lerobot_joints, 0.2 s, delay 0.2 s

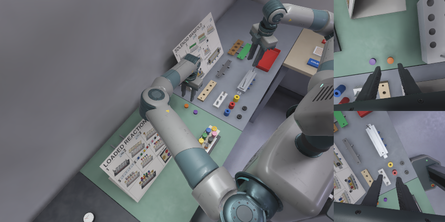R joints 89 80 -68 130 -77 106 -12, 403 -430 322, 0 0 -100, -89 46 0, 36. L joints 88 -9 -106 71 -86 75 -2, 580 -177 106, -1 0 -100, 99 14 -1, 45. Torso joints 811. Base. Camera 153 405 1095, 38 -37 -85, -71 -70 -1
{"right_j1.pos": 88.5, "right_j2.pos": 80.3, "right_j3.pos": -68.1, "right_j4.pos": 129.9, "right_j5.pos": -77.0, "right_j6.pos": 105.8, "right_j7.pos": -11.7, "right_grip.pos": 28, "left_j1.pos": 88.4, "left_j2.pos": -9.3, "left_j3.pos": -106.1, "left_j4.pos": 70.6, "left_j5.pos": -85.7, "left_j6.pos": 74.5, "left_j7.pos": -2.3, "left_grip.pos": 35, "t1.pos": 810.5, "forward.pos": 0.0, "left.pos": 0.0, "turn_left.pos": 0.0}

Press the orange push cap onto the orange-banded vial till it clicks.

{"right_j1.pos": 88.6, "right_j2.pos": 80.3, "right_j3.pos": -68.1, "right_j4.pos": 129.8, "right_j5.pos": -76.9, "right_j6.pos": 105.9, "right_j7.pos": -11.6, "right_grip.pos": 28, "left_j1.pos": 84.5, "left_j2.pos": -10.8, "left_j3.pos": -110.0, "left_j4.pos": 67.1, "left_j5.pos": -87.8, "left_j6.pos": 70.3, "left_j7.pos": -2.9, "left_grip.pos": 33, "t1.pos": 809.7, "forward.pos": 0.1, "left.pos": 0.0, "turn_left.pos": 0.0}
